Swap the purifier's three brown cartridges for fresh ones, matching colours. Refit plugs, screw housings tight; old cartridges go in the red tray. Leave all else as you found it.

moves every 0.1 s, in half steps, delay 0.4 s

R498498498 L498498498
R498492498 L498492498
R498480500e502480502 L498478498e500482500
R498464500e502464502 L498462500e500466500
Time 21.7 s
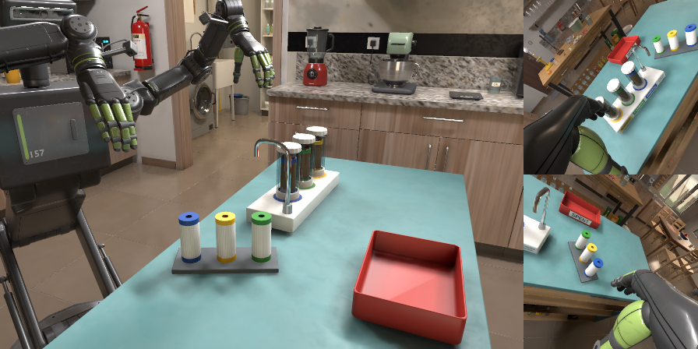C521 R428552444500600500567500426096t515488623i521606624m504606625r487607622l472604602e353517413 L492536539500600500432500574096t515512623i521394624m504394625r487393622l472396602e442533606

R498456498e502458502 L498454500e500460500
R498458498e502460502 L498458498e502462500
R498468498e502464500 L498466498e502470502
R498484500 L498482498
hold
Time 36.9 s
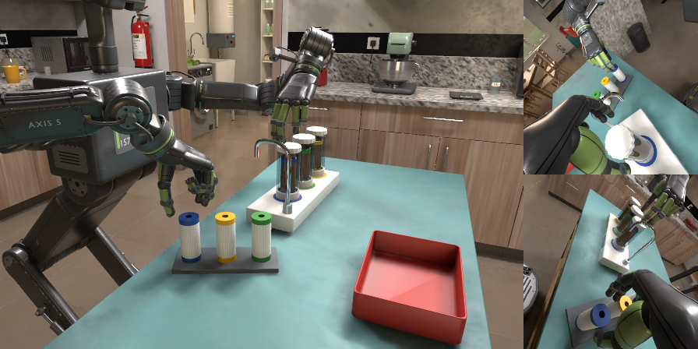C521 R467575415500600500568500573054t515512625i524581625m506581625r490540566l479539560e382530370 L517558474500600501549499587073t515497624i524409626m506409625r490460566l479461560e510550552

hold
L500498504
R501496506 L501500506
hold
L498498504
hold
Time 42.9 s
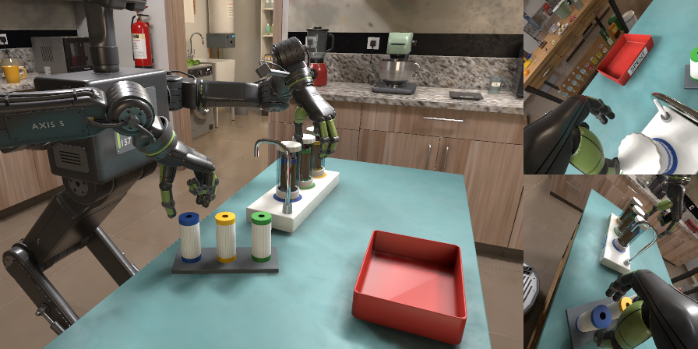C521 R467576416500600500568500573054t515512625i524581625m506582625r490540566l479539560e383531370 L528565470495600506429492570062t505489623i524412626m506412625r490460566l479461560e510548554

L500496456t508493501
L518498460t503490501
L532498473t499489501
L541496486t495488500
L545496508t493490500
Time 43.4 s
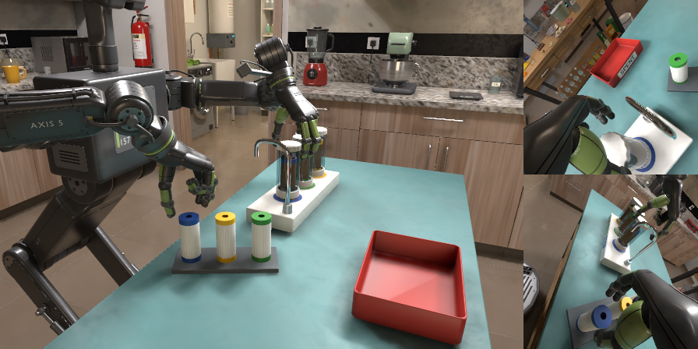C521 R467575416500600500568500573054t515512625i524581625m506582625r490540566l479539560e383530370 L518564466494600506429492570076t516504624i524412626m506412625r490460566l479461560e510547550

L542498524t490494500
L534498541t488499500
L517500549t487504500
L497502551t488510500
L478502546t493514500
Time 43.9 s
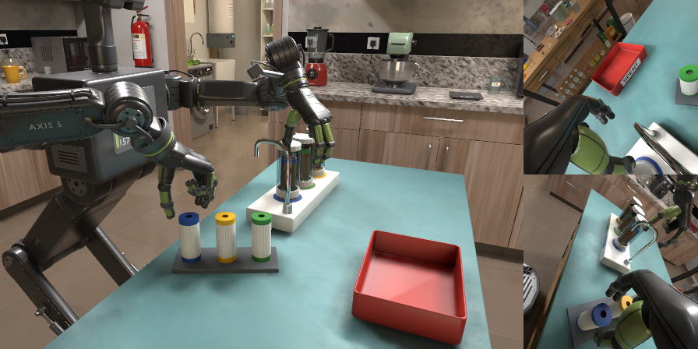C521 R467576415500600500568500573054t515512625i524581625m506582625r490540566l479539560e383530370 L526564458494600506429491570063t526490624i524412626m506412625r490460566l479461560e510545543

L463500534t498515500
L454498519t503513500
L454498498t507510500
L458496482t509505500
L469496467t510501501
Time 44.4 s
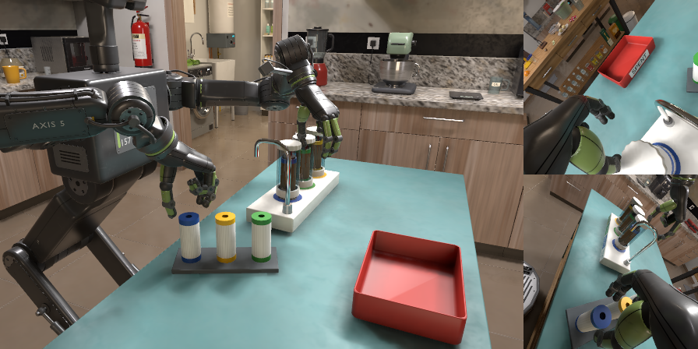C521 R468576416500600500568500573054t515512625i524581625m506582625r490540566l479539560e383530370 L530564469494600506429492570058t507486624i524412626m506412625r490460566l479461560e510547552

L482496458t511497501
L502496456t508493501
L518496456t504490501e501486466
L520496458498500498500t499489500
L521496464t496489500
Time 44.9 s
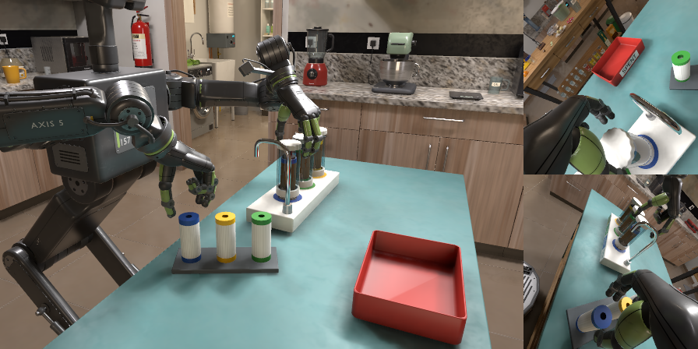C521 R467575416500600500568500573054t515512625i524581625m506582625r490540566l479539560e383530370 L519564468494600506429492570076t511504623i524412626m506412625r490460566l479461560e510547551

L541496486496500498500t495494500
L561494510496506496500t496500500
L547496530496536496500
L518496536496568498500
L490494545494582499500
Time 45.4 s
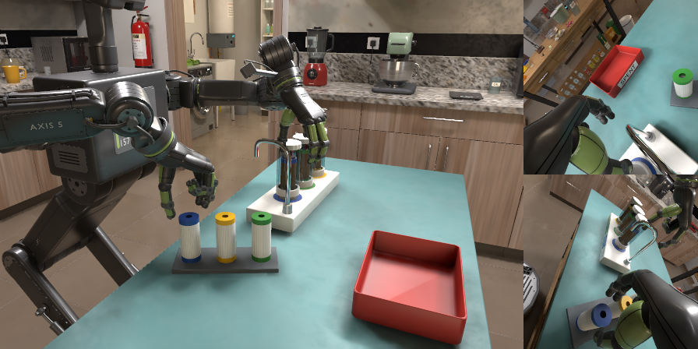C521 R467576415500600500568500573054t515512625i524581625m506582625r490540566l479539560e383530370 L522563455495600506429492570066t519493624i524412626m506412625r490460566l479461560e510544541

L469494549494584499500
L447494551496586498500
L434496549496586500500
L445496533496584500500
L462496518496580500500e502500478
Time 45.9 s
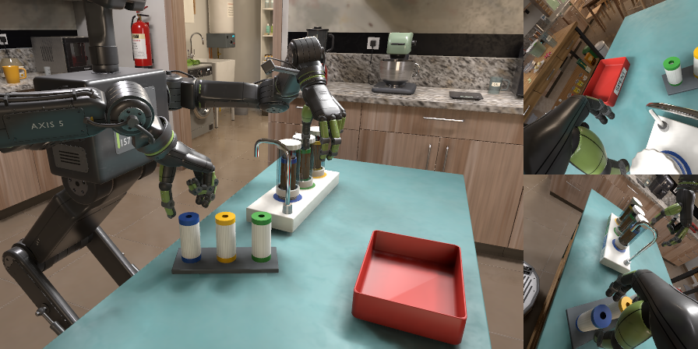C521 R467576416500600500568500573054t515512625i524581625m506582625r490540566l479539560e383530370 L531563462498600504464496593066t515493624i524412626m506412625r490460566l479461560e510548549

L481496508498552502500
hold
L496498502
hold
Lt500494500i500504500m500505500
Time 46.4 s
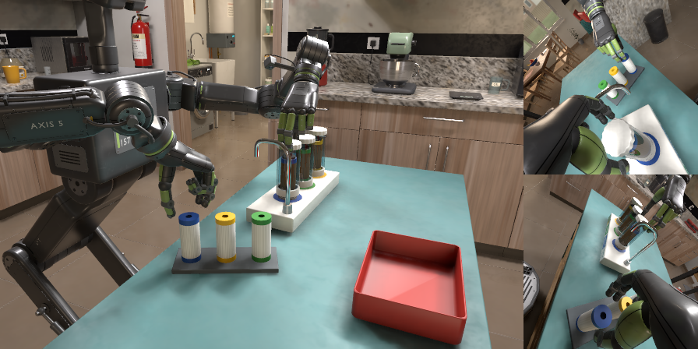C521 R467576416500600500568500573054t515512625i524581625m506582625r490540566l479539560e383530370 L518562472501600500541500591066t515493624i524412626m506412625r490460566l479461560e510553553

L502500502
L504500502t500494500i500504500m500505500
L502500504t500495500i500505500m500505500
L500500504i500505500m500505500
Lt499501500i500501500m500501500
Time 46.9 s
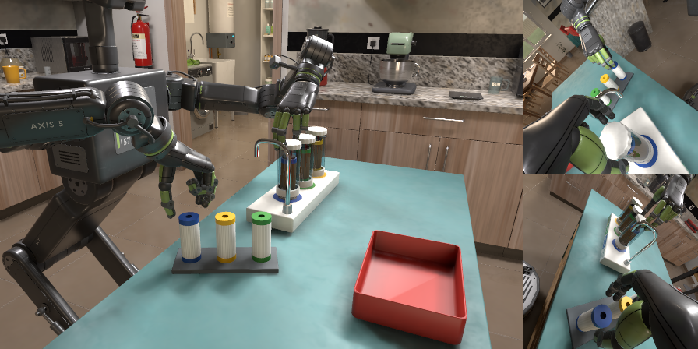C521 R467576416500600500568500573054t515512625i524581625m506582625r490540566l479539560e383530370 L517562472500600500548500588064t515492624i524413626m506413625r490460566l479461560e510552551

Lt500493500i499503500m500503500r500500499l500500499
Lt501484498i499507499m500507498r500500497l501500497
Lt501478497i499511499m500510498
Lm500510498r500500497l501499497
L498498502500496500500t501478496i499512498m500512497r500500497l501500497
L498496502500478500500r500500497
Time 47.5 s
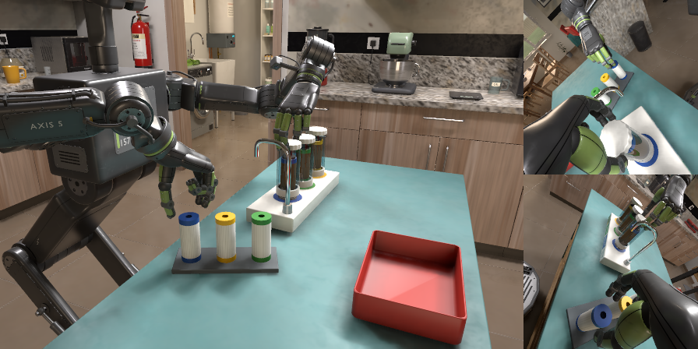C521 R467576416500600500568500573054t515512625i524581625m506582625r490540566l479539560e383530370 L518562472500600500548500588053t515487624i524418626m506419625r490460566l479461559e510552551

L498496502500454500500i499512499r500500497l500500498
L498494504500428500500t502478496r500500497l500500498
L496496502500410498500
L496496502502404498500r500499498l500499498
L496496502500402500500
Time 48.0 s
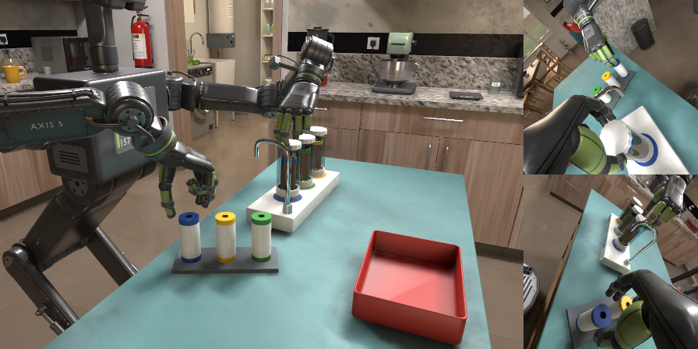C521 R467576416500600500568500573054t515512625i524581625m506582625r490540566l479539560e383530370 L518562472500600500542500591050t515485624i524419625m506420625r490460561l480461555e510553553

L496496500500400500500
L496496500500402500500t503478496m500511498r499499499l500499499
L496496498500402500500e507464449
L496496498502400502500e503428447
Re500494502 L496496496502402502500r500498499l500499500e497398448
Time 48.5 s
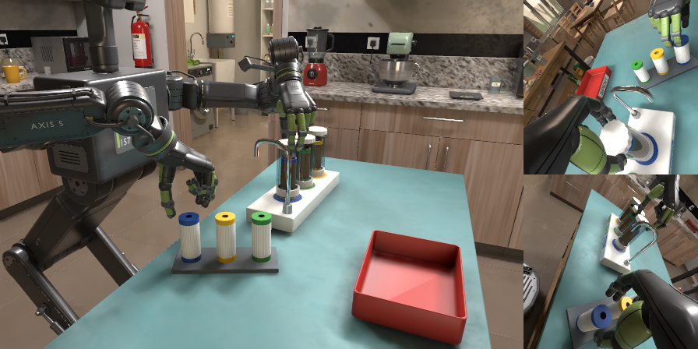C521 R467576416500600500568500573054t515512625i524581625m506582625r490540566l479539560e383530370 L518562472500600500463500593050t515485624i524419626m506420625r491460557l479460552e509550562

L496494496502400500500e486388439
L498494496502400500500e475388432
L498494496502402500500e465396427
L498494498502412500500t506478496e461416431
L498492498500430500500e462436443
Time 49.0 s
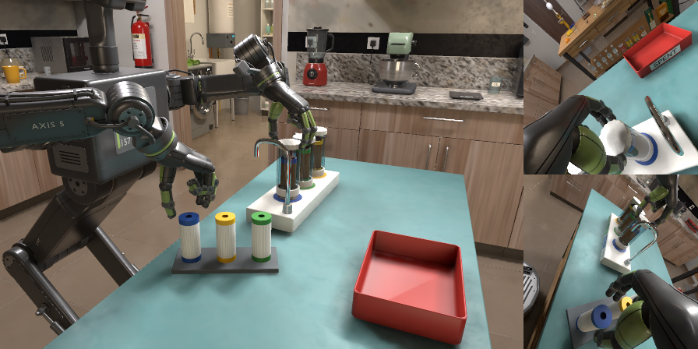C521 R467576416500600500568500573054t515512625i524581625m506582625r490540566l479539560e383530370 L517562472500600500404500526050t514485624i524420626m506420625r490458556l478459551e509535551

L498492498500458502500e476464464
Le491488487
Lt500477496
L501498506500500500500
L498494504
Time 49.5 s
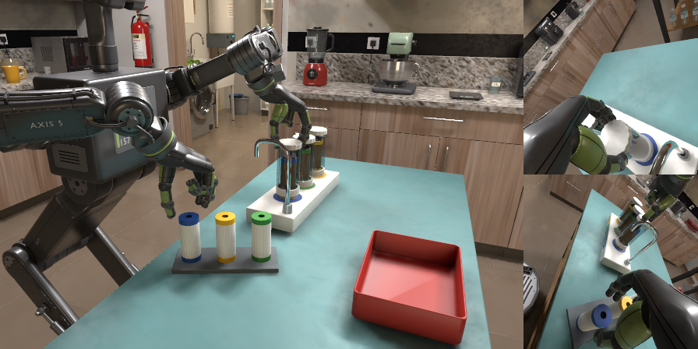C521 R467576416500600500568500573054t515512625i524581625m506582625r490540566l479539560e383529370 L517561471501600500415501447050t517485625i524419626m506421625r490457556l478458551e501510534

L498480502500508500500e492482505
L498460500498518500500e481460514
L498436502498530500500t499477496e466438525
L498414504500540500500e455428534
L498402504498544500500e462444540
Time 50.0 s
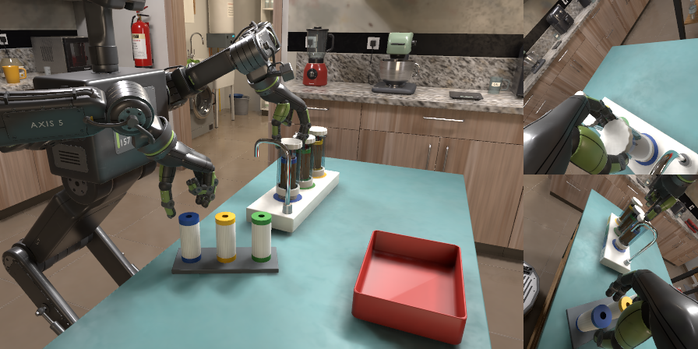C521 R467576416500600500568500573054t515512625i524581625m506582625r490540566l479539560e383529370 L517561471500600500419500441050t518485625i524419626m506421625r490457556l478458551e500509533

L500402502498546500500e478468540
L512424501498548500500e493488537
L526452500500550500500
L540486500500550500500
L552514499498548498500
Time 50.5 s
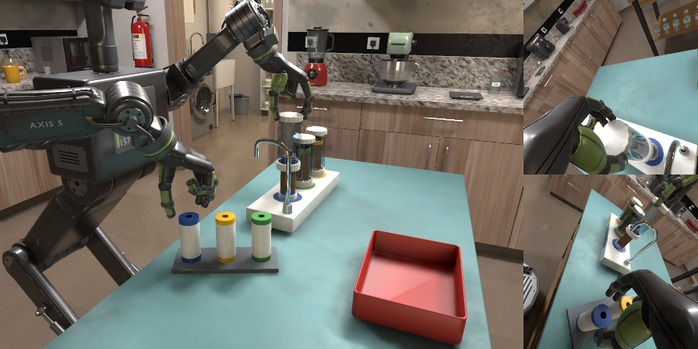C521 R467576416500600500568500573054t515512625i524581625m506582625r490540566l479539560e383529370 L517543471500600500405500468050t516485625i524419626m506421625r490457556l478458551e491494541

L560534498498548498500
L562542498500548500500
L562546496500550500500
L560548496498550498500
L552554499498548498500
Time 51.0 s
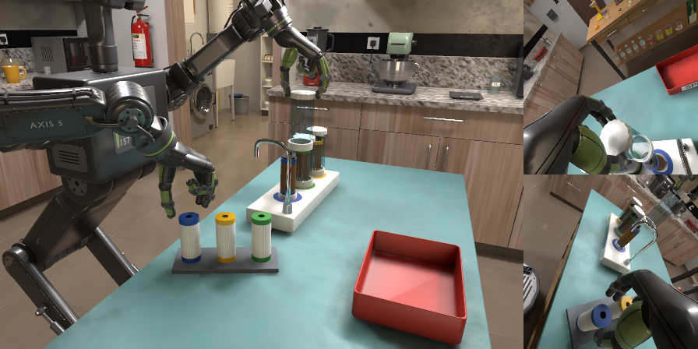C521 R467576416500600500568500573054t515512625i524581625m506582625r490540566l479539560e383529370 L526533470500600500401500514050t516485625i524419626m506421625r490457556l478458551e494497550

L544560500498548500500
L538566498498548500500
L530570499498548498500
L520574500498546498500
L512572501498542500500e512550503
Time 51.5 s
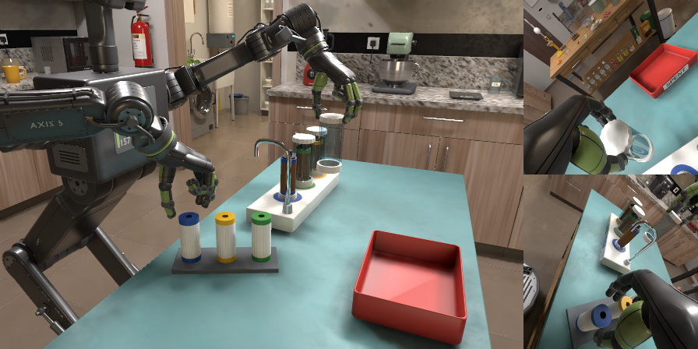C521 R467576416500600500568500573054t515512625i524581625m506582625r490540566l479539560e383529370 L543547469500600501418500557050t516485625i524420626m506421625r490457556l478458551e503512556

L504560502500532500500
L500544502500522498500
L498528502
L498516502
L496506502500500500500
